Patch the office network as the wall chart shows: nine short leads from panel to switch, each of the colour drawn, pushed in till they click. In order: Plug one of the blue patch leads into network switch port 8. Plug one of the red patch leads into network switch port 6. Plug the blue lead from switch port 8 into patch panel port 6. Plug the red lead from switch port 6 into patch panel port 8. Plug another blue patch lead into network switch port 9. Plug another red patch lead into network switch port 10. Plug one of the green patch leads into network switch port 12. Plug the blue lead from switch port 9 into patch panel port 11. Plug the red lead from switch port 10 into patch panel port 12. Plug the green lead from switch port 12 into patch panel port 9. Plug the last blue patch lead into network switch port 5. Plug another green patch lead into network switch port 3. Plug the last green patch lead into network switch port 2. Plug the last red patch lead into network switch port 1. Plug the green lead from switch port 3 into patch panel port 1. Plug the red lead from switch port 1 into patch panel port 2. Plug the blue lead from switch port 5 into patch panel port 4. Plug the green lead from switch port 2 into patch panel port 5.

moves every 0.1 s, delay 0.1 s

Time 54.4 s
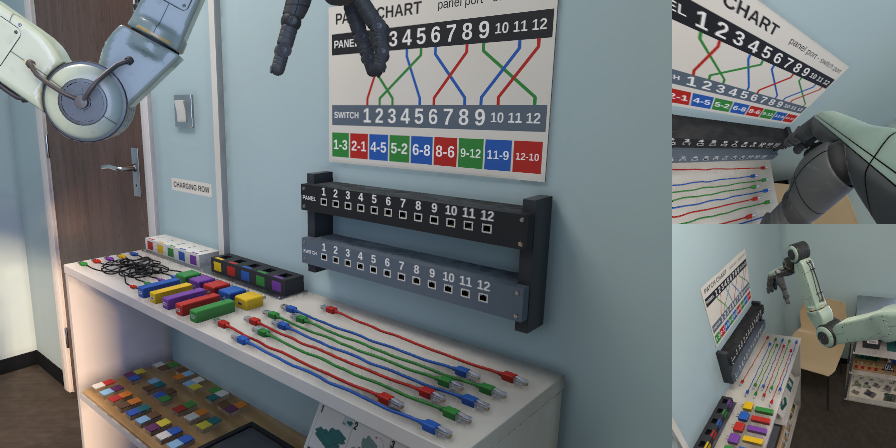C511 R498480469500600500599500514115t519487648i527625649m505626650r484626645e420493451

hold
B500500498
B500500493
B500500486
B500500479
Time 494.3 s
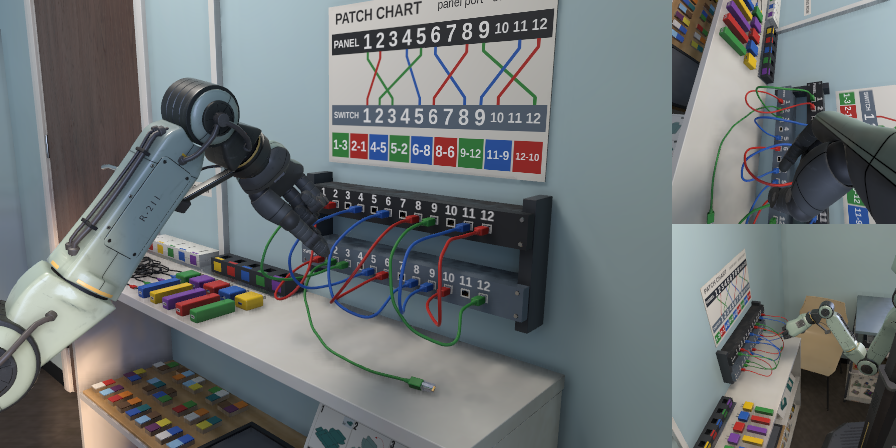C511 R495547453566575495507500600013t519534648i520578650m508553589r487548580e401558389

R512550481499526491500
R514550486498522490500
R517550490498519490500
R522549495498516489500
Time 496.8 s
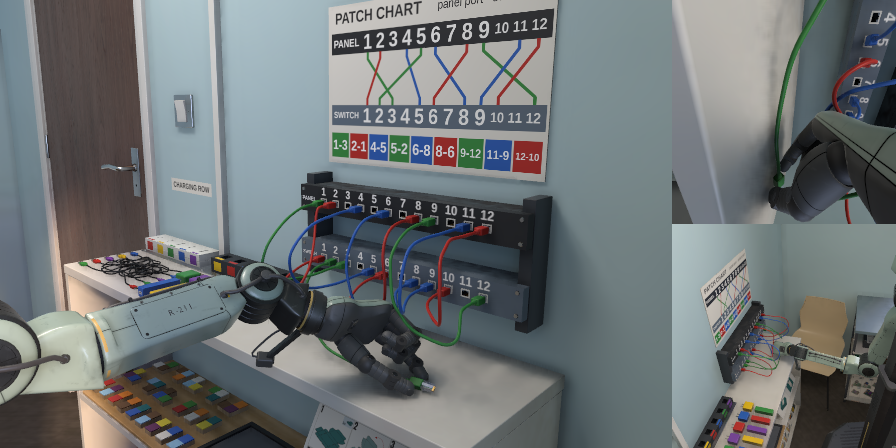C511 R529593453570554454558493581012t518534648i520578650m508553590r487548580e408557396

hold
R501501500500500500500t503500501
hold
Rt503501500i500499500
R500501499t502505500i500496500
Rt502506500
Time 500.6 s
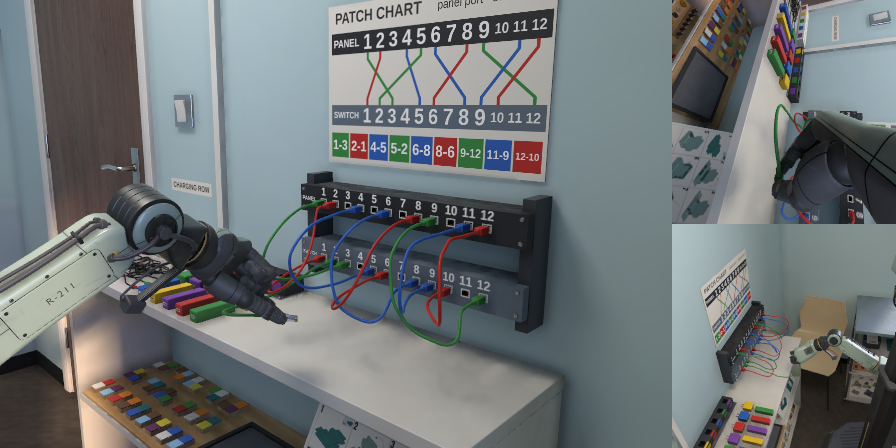C511 R476566462571568518476500597000t517543649i522571651m508554576r487551567e383559376

R497453514502477496500
R504453512503478495500
R511457511503479494500
R520466513503481493500
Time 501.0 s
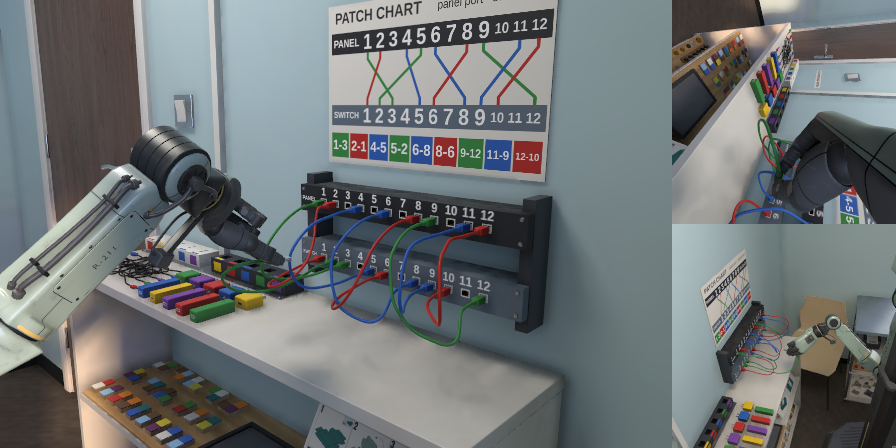C511 R477546469567561543446500584000t517543648i522571651m508554576r487551567e398559386

R527476517504484494500
R530488521503489496500
R529496523501493498500
R527498525501497499500t505512496i501487495m500500499
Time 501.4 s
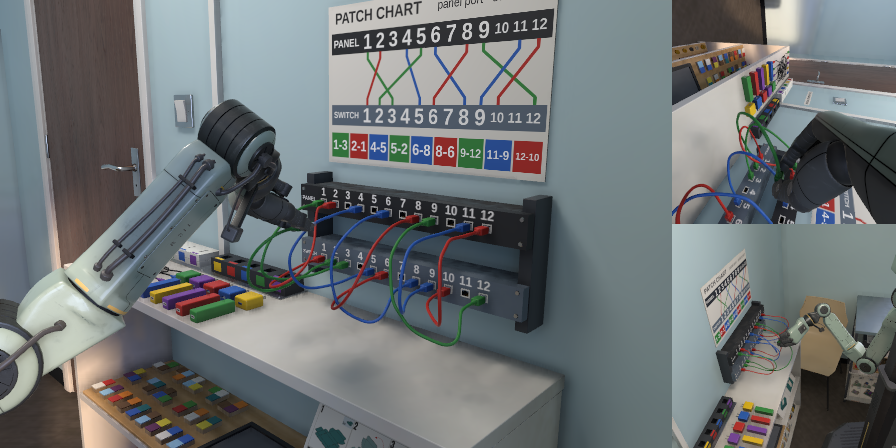C511 R489539478561554557431501573000t517543648i522571651m508554576r487551567e416556395

R525499525t505514496i502485495
R524500525
R524500525t503515495i502485495
R524500524
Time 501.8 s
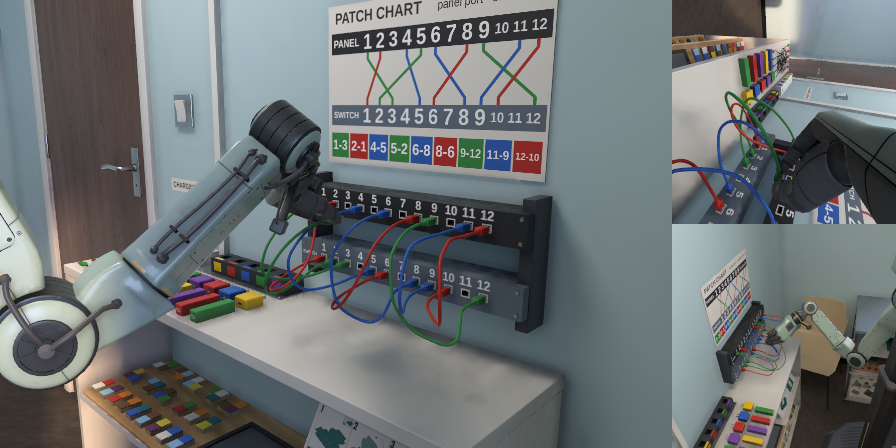C511 R500539489561554558431501572000t517543648i522571650m508554575r487551567e426551401

R522500522
R518500519
R514499515500500499500
R509499509
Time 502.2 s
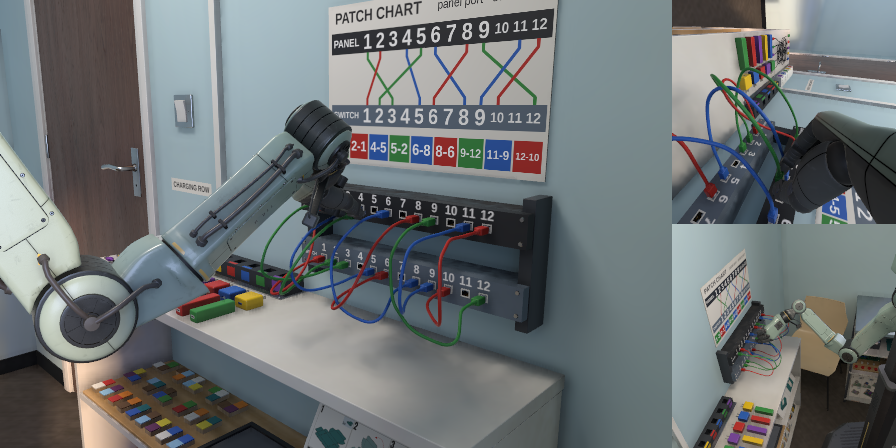C511 R508539498561554558431501572000t516544648i521571650m508554575r487551567e433547407

R505500505t504512497i502487496
Rt504508498i501491497
Rt504506499i501493498m500500501r500500501
hold
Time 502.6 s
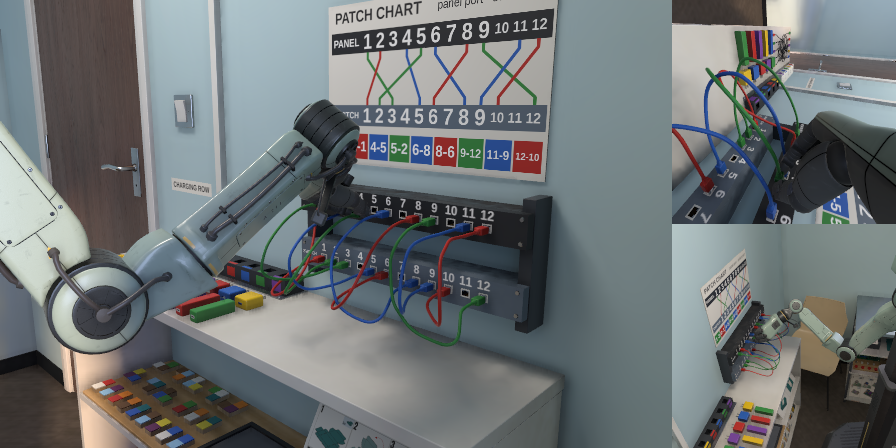C511 R510539499561554558431501572001t517543649i521571650m508554575r487551567e434547408

Rm500500502
Rr500500501
hold
hold
R502500502499500501500
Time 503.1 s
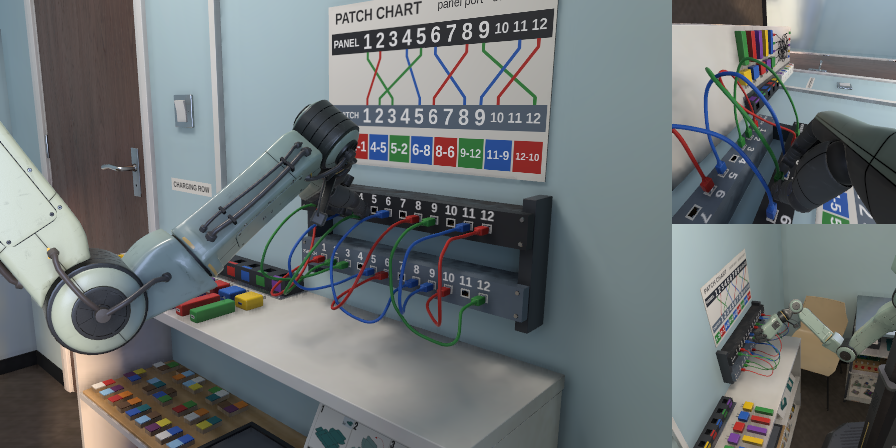C511 R510539499561553558431501572001t517542649i522571650m508554577r487551569e434547408

R504499504497501501500
R504499505497501501500
R503499504498500501500
R502500502498500500500
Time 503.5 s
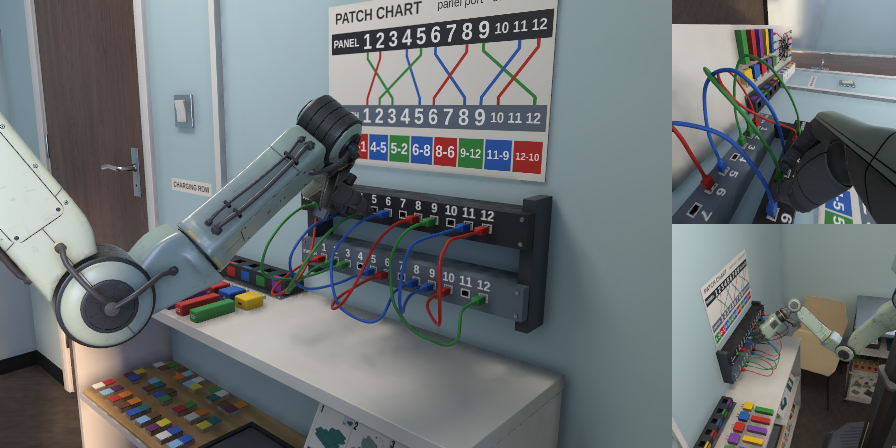C511 R511539500561556556431503573001t517542649i522571650m508554577r487551569e436545410

hold
hold
hold
hold
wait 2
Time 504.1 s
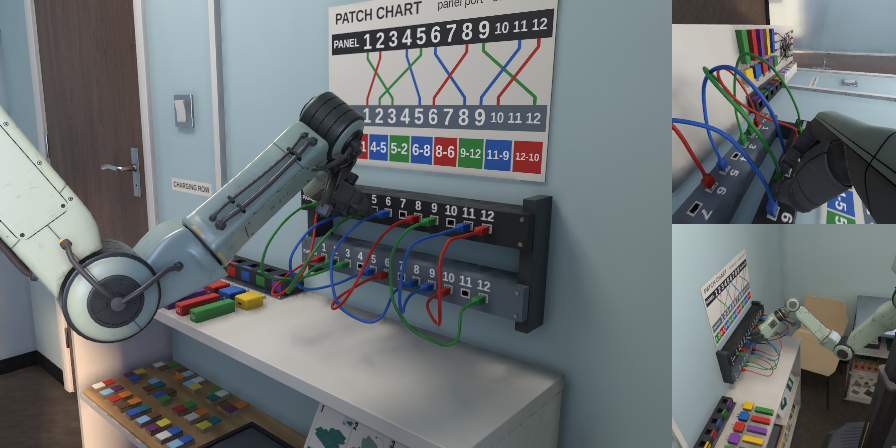C511 R511539501561557555431504573001t517542649i522571650m508554577r487551569e437545410

R499500501
hold
R500500502
R502500503
R503500503
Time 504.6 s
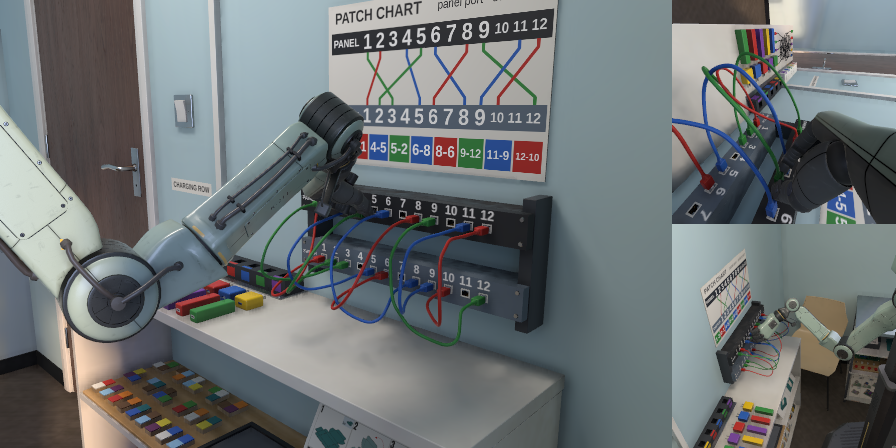C511 R511539501561557555431504572001t517542649i522571650m508554577r487551569e436545410

R502499503
R502499503
R502500502
R502500502
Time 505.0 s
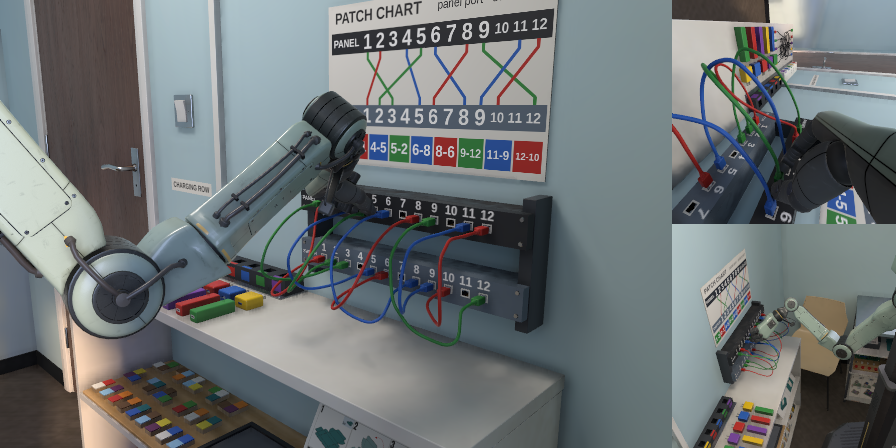C511 R512539502561557555431504572001t518542649i522571650m508554577r487551569e438544411

R502500503t502509498i501492498
Rt502510497i501490497
Rt502511497i501489497m500500499r500500499
Rt503513496i502487496
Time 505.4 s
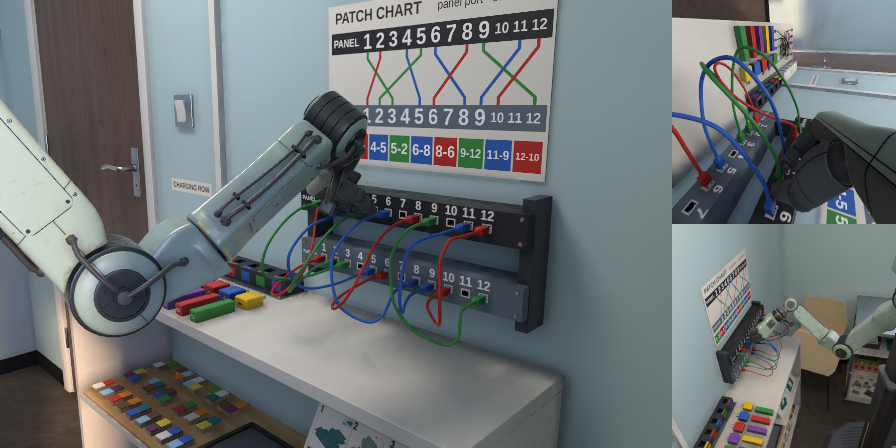C511 R513539503561557555431504572001t518542649i521571650m508554577r487551569e438543412

Rt503514496i502486496
Rt503518494i503482494
R502500502t504524492i504477491
R503500503t504525491i504476490
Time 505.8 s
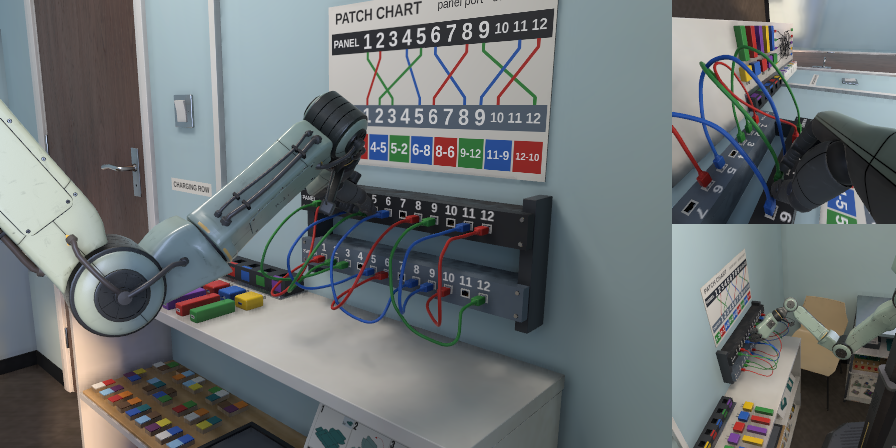C511 R513539503561557555431504573000t518543649i522570651m508554576r487551568e438543412

R503500503
R503500504
R503500504
R504500504
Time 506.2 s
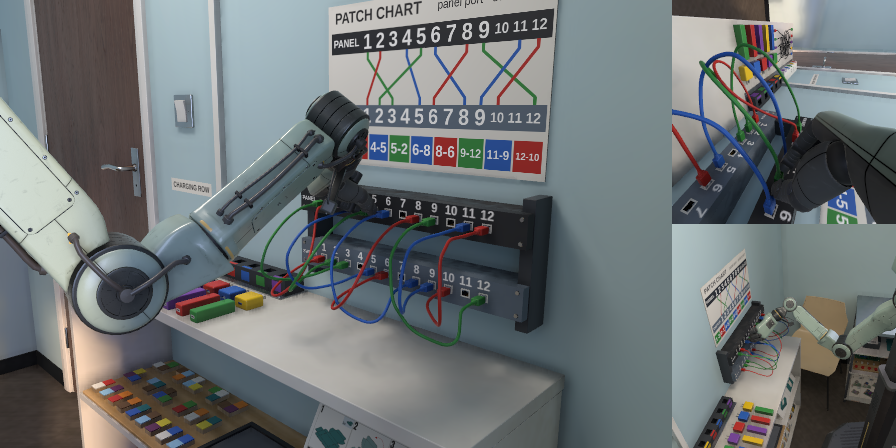C511 R513539503561557555431504572000t518543649i521569650m508554576r487551568e438543412

hold
hold
R501500502t503519494i503483494
R500500500500499501500t501506498i501494498
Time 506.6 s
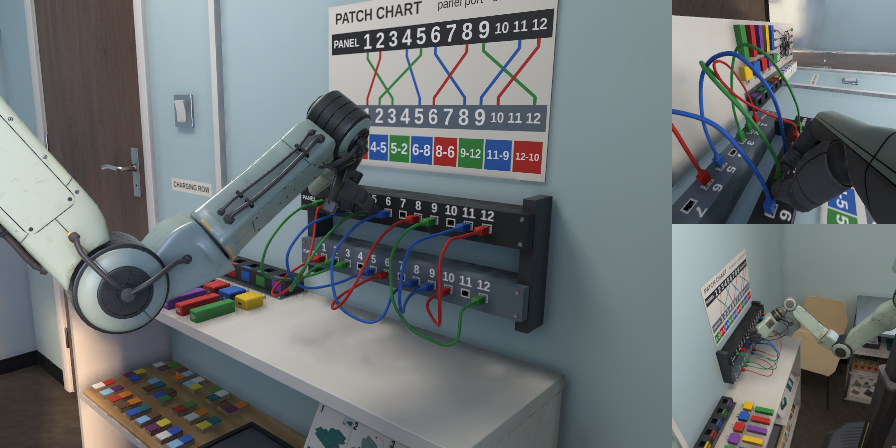C511 R513539503561557555431504572000t518543649i521569650m508554576r487551568e438543412

R499499497499492503500t500499500i500501500
R497499494497485505500
R497500492496483506500t501500500
R497500492496484506500t501500500i500501500
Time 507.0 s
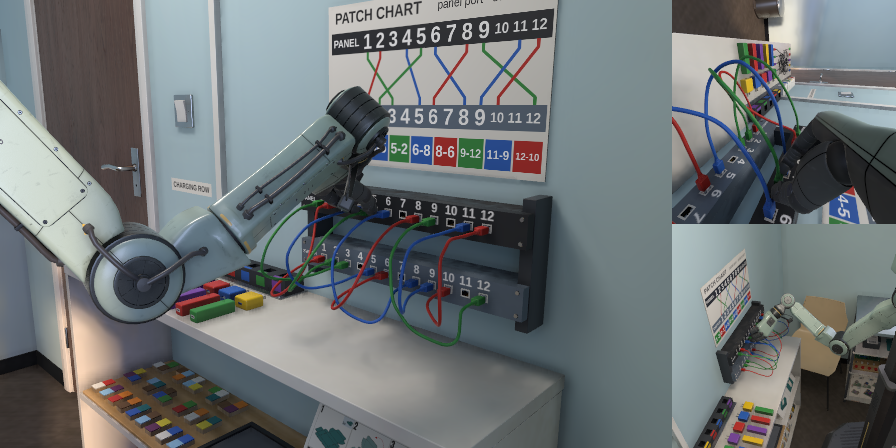C511 R512539502547562563419501559004t517540649i521571651m508554576r487551568e446538413

R498499495498490504500t501498500i499503500
R499499499499496502500t501495499i499505499m500500502r500499503
Rt501496500i499504500m500497505r500498507
R500500500m500499508r500497508
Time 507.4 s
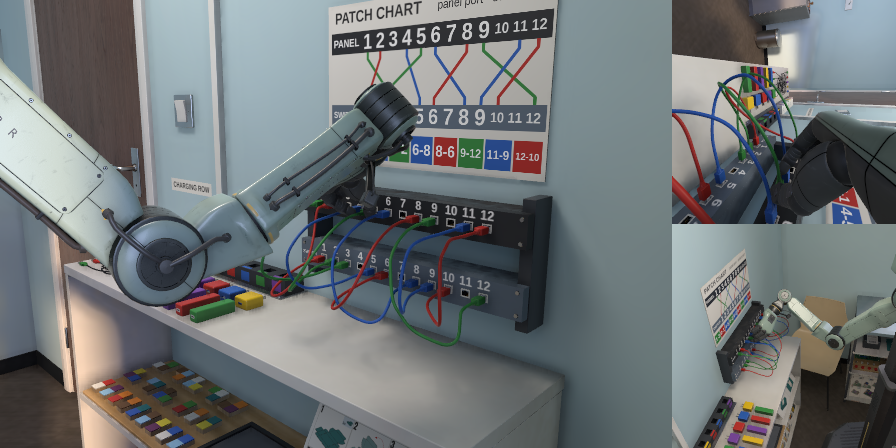C511 R511539501538565565414499551009t518536649i521575650m508553578r487550571e449535414

Rt501500500m500500505r500498508
Rm500500503
Rt501500500m500500503r500500503
R501501500
Rm500500503r500500501
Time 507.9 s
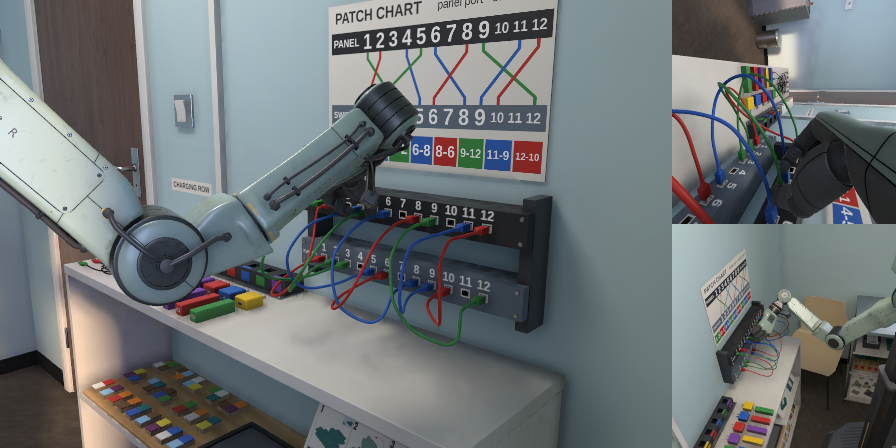C511 R511539501538565565414499551008t519537649i521576651m508552585r487548579e450535414

Rm500500503
Rt501499500
Rm500501502
Rt501503500i501495500m500501502
R499500499t501504500i501494500
Rt500504500i501493500
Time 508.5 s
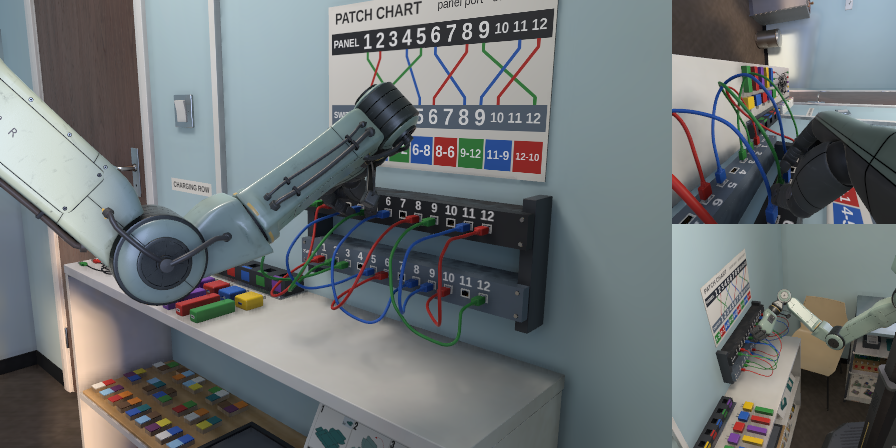C511 R511539501538566565414500551005t519539649i521574651m508553589r487548579e449535414

Rt500504500i501493500
R500500501t500504500i501494500
R502500502t500499500i501493499
R505500504t501513496i502486495m500500498r500500499
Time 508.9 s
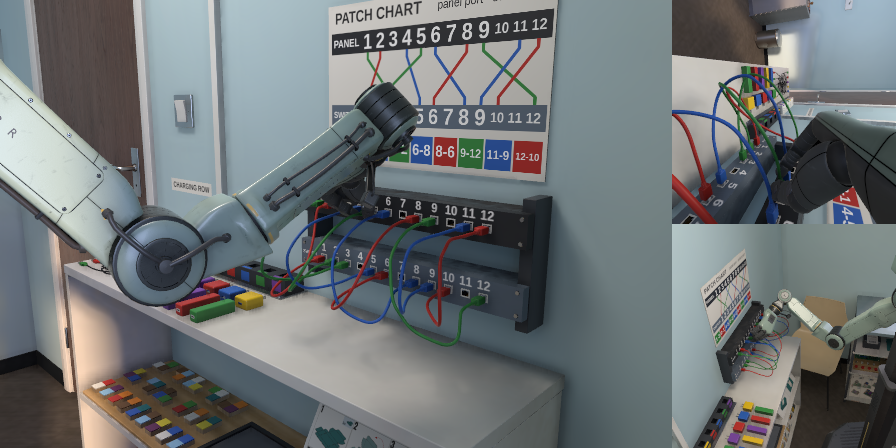C511 R511539501538566565414499551000t520542649i522568651m508553590r487548579e450535414

R507500507t502527490i505472488m500499496r500500497
R508500510t504540482i508462479r500500496
R510500512t504540481i508461478m500500496
R510501512m500500496r500500497
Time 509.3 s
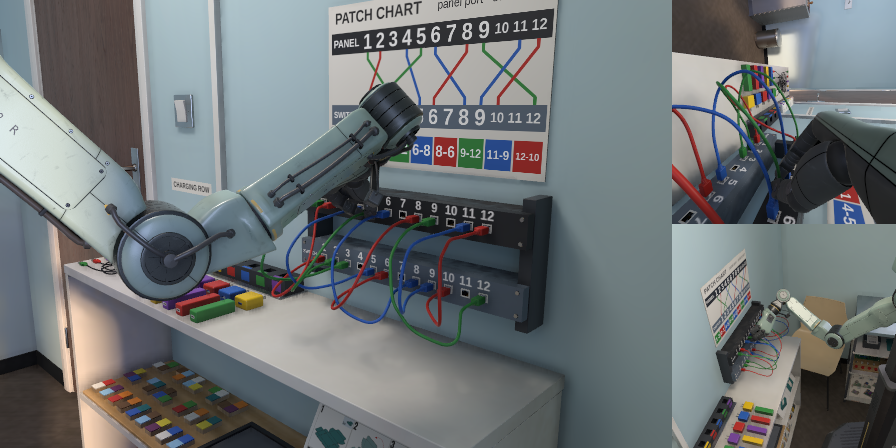C511 R513539502538566565414499551000t522543648i522565650m508552587r487548577e451534415

R512501514m500500496r500500497
R513502515m500500496r500500497
Rm500500496r500501497
R513502514m500500496r500501497
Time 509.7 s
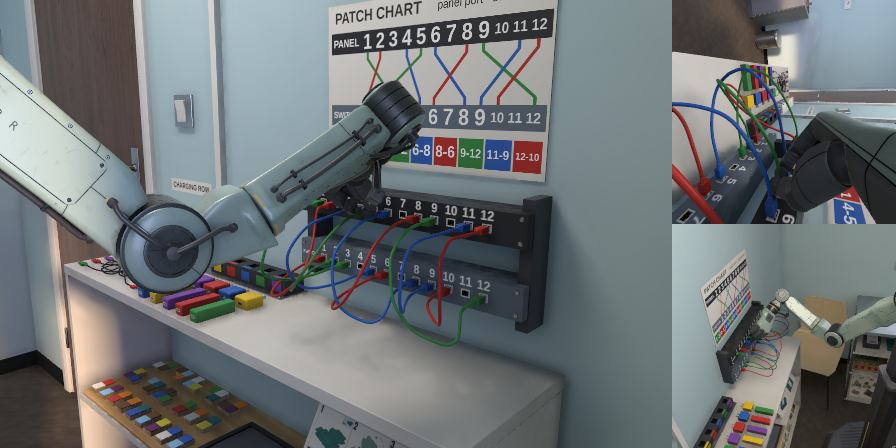C511 R513539502537567565414499551000t524545648i523566651m508552581r487548573e452532416

hold
Rm500501497r500501497
hold
R510502511t500533486i506464481m500501500r500501499
R504501504501500500500t498517493i503481491m500499505r500499504
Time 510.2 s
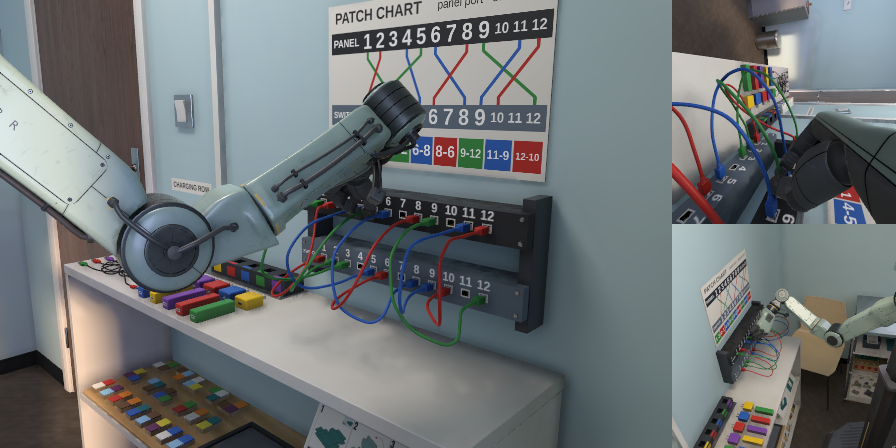C511 R513539502537567565414499550000t524545648i523566651m508553576r487550569e452533416

R501499500t496498500i499502498m500499511r500497508
R499498499t496491501i498509500m500500511r500497508
R496494496500500499500t495490501i497509500r500500507
R494487491501500498500t495490501i498508500m500500503
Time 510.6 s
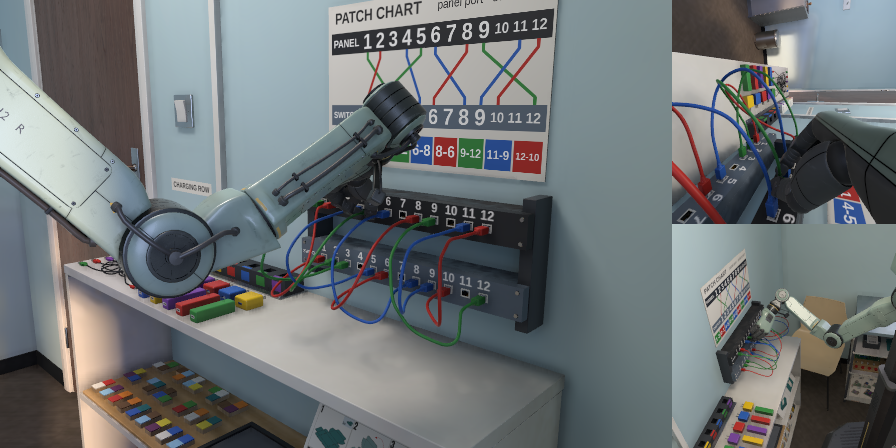C511 R513539502537566565414499551000t523544648i522570650m508552586r487547576e451534415

R488483483t496492501i499503500
R479482474t499497500i499500500
R469484465501500501500t501501500i500499500
R459490458t501503500
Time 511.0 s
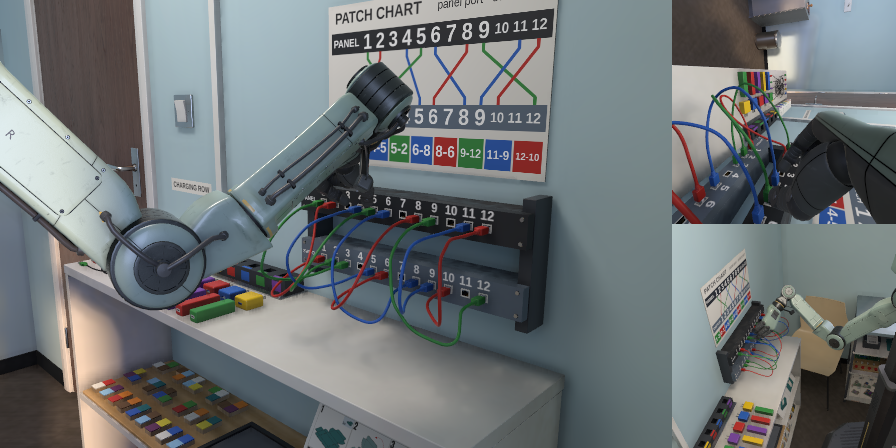C511 R506531493538565566414500551011t518534649i521577650m508552589r487549579e446539409

R453496454
R450499453
R449501453500500501500
R457502462
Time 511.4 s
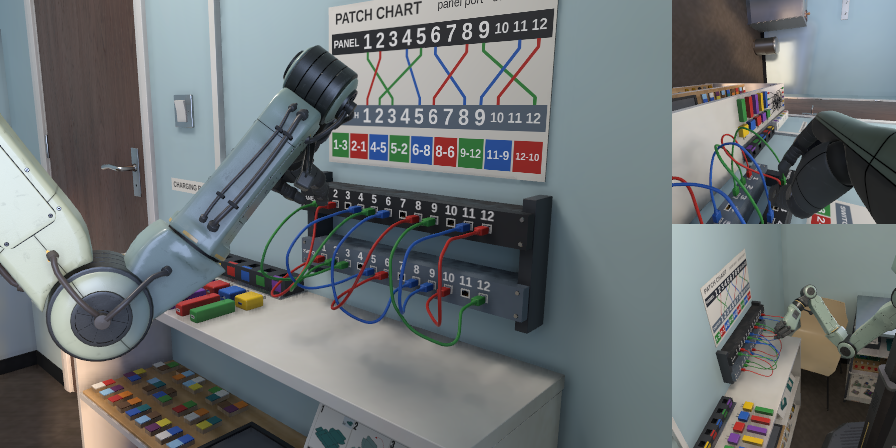C511 R485529473539564566414499551008t519537649i521576650m508552589r487549579e432550398

R471501475499500500500
R486501487
R495501496
hold
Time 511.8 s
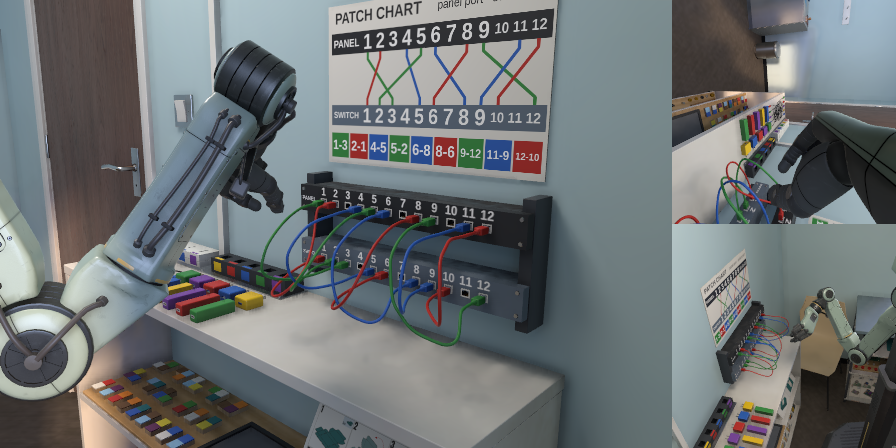C511 R474529463540564565415500552008t519537649i521576650m508552589r487549579e425553394

hold
hold
hold
hold
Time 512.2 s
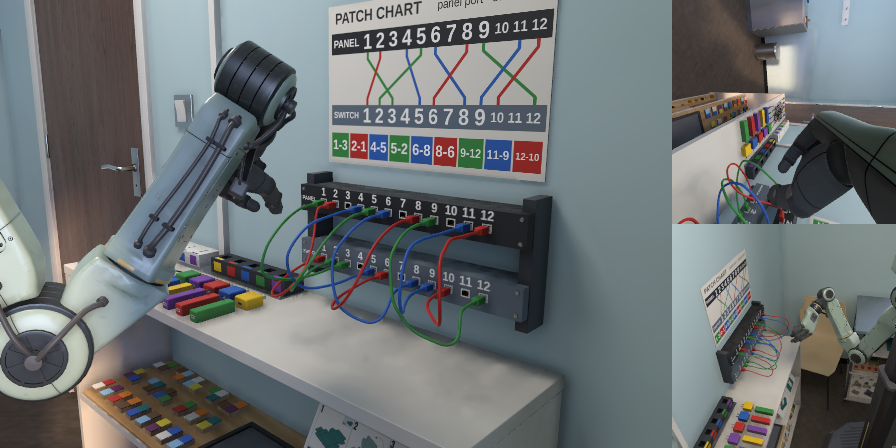C511 R474529463539565565414499552008t519537649i521576650m508552589r487549579e426553394

hold
hold
R499499500
hold
R500500500
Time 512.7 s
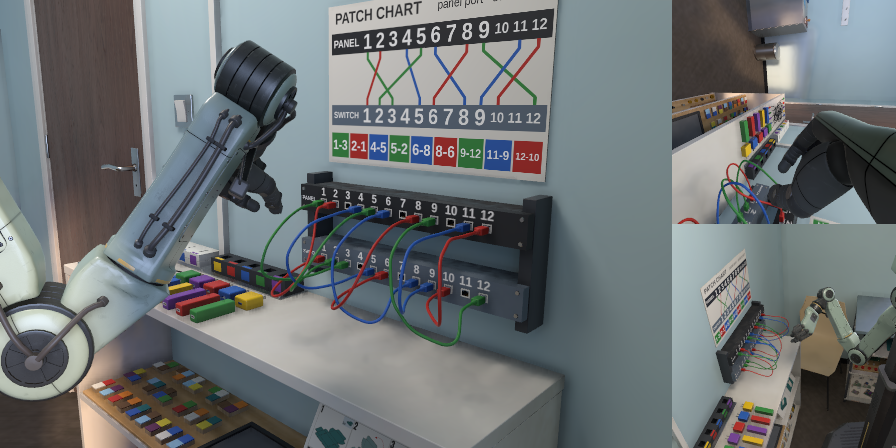C511 R474529463539565565414499552008t519537649i521576650m508552589r487549579e426553394

hold
hold
hold
hold
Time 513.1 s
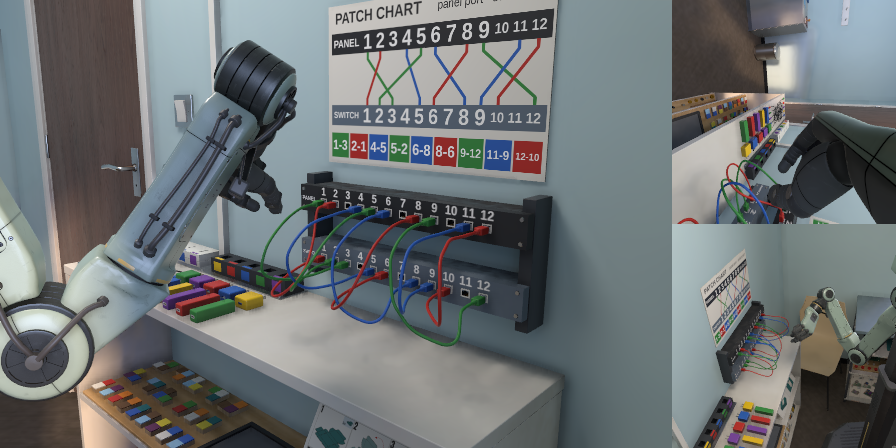C511 R474529463539565565414499552008t519537649i521576650m508552589r487549579e426553394

hold
hold
hold
hold
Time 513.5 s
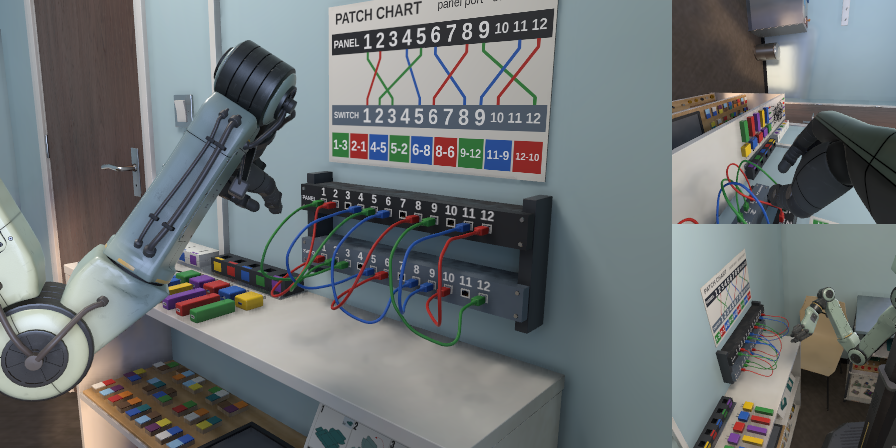C511 R474529463539565565414499552008t519537649i521576650m508552589r487549579e426553394

done
